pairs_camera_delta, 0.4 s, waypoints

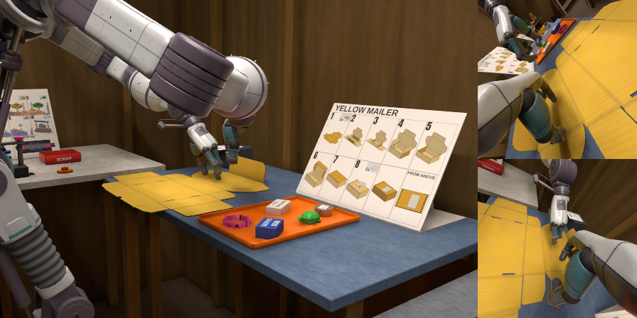R -24 12 1380, -5 98 17, -9 -17 98, 29, tips 24 24 133, 25 93 135, 8 54 93. L -96 47 1580, 21 93 31, -58 -14 81, 43, tips 18 -15 151, 21 -103 153, 9 -54 93. Base. Camera 362, 0 -98 -19

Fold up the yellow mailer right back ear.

R: position x=-3 y=+15 z=-26 rotation rx=+5.1 ry=-16.0 rz=-3.1 grip=-1 thumb thumb_x=+0 thumb_y=+0 thumb_z=+0 index index_x=+0 index_y=+0 index_z=+0 middle middle_x=+0 middle_y=-1 middle_z=-1 | L: position x=+0 y=+10 z=+6 rotation rx=+0.7 ry=-0.3 rz=+0.7 grip=+10 thumb thumb_x=-1 thumb_y=+6 thumb_z=-1 index index_x=+0 index_y=-7 index_z=+0 middle middle_x=+0 middle_y=+0 middle_z=+0
